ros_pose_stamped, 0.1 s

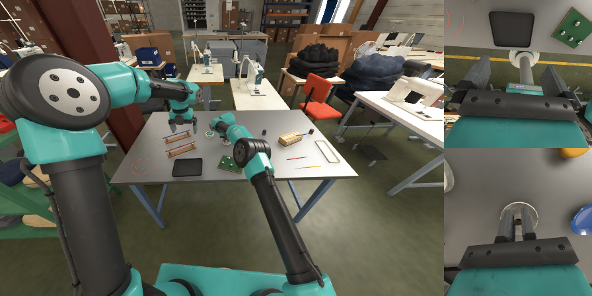R 862 37 27, 26 3 -97, 14 -99 1, 15. L 622 229 271, 0 0 -100, 0 -100 0, 94. Camera 53 6 687, 73 6 -68, 8 -100 0
right_pose: {position: {x: 0.8615, y: 0.0371, z: 0.0269}, orientation: {x: -0.989, y: -0.072, z: -0.131, w: 0.006}}
right_gripper: {position: 0.0149}
left_pose: {position: {x: 0.6224, y: 0.2290, z: 0.2705}, orientation: {x: 1.000, y: 0.000, z: 0.000, w: 0.001}}
left_gripper: {position: 0.0940}

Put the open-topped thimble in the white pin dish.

right_pose: {position: {x: 0.8616, y: 0.0371, z: 0.0259}, orientation: {x: -0.989, y: -0.072, z: -0.130, w: 0.006}}
right_gripper: {position: 0.0249}
left_pose: {position: {x: 0.6225, y: 0.2290, z: 0.2705}, orientation: {x: 1.000, y: 0.000, z: 0.000, w: 0.001}}
